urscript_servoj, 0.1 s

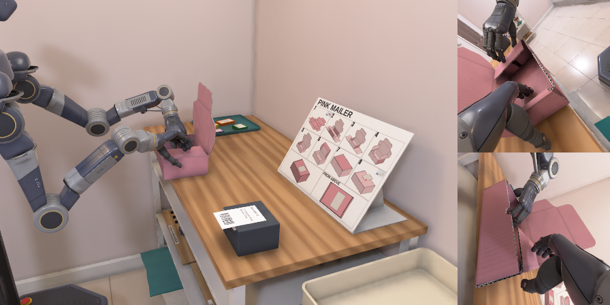R joints -11 16 4 108 21 -58 -54, 569 -87 930, 67 -5 -74, 51 75 42, 63, tips 15 8 125, 22 85 126, 4 86 125, -12 86 122, -28 89 109. L joints 16 57 -30 55 61 -95 -78, 589 118 867, 11 1 -99, 5 100 2, 96, tips 15 12 123, 21 -106 124, 4 -107 125, -12 -107 121, -28 -104 102. Torso joints 531. Base. Camera 300 -1234 1419, 33 86 -38, 93 -36 0
servoj([-0.1835, 0.2877, 0.0688, 1.8851, 0.3714, -1.0044, -0.9389]) # right
rq_move(88) # right
set_thumb([0.015, 0.008, 0.125]) # right
set_index([0.022, 0.085, 0.126]) # right
set_middle([0.004, 0.086, 0.125]) # right
set_ring([-0.012, 0.086, 0.122]) # right
set_little([-0.028, 0.089, 0.109]) # right
servoj([0.2707, 0.9952, -0.5254, 0.9673, 1.0633, -1.6507, -1.3609]) # left
rq_move(0) # left
set_thumb([0.015, 0.012, 0.123]) # left
set_index([0.021, -0.106, 0.124]) # left
set_middle([0.004, -0.107, 0.125]) # left
set_ring([-0.012, -0.107, 0.121]) # left
set_little([-0.028, -0.104, 0.102]) # left
set_torso([0.531])
set_base([0.000, 0.000, 0.0000])

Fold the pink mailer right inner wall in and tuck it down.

servoj([-0.1273, 0.3532, 0.0531, 1.8209, 0.4699, -1.1113, -1.1262]) # right
set_index([0.023, 0.085, 0.126]) # right
set_middle([0.004, 0.087, 0.125]) # right
set_little([-0.028, 0.091, 0.109]) # right
servoj([0.2591, 0.9968, -0.5481, 0.9473, 1.0368, -1.6502, -1.3604]) # left
set_middle([0.006, -0.106, 0.127]) # left
set_little([-0.028, -0.104, 0.103]) # left
set_base([0.000, 0.000, -0.0002])
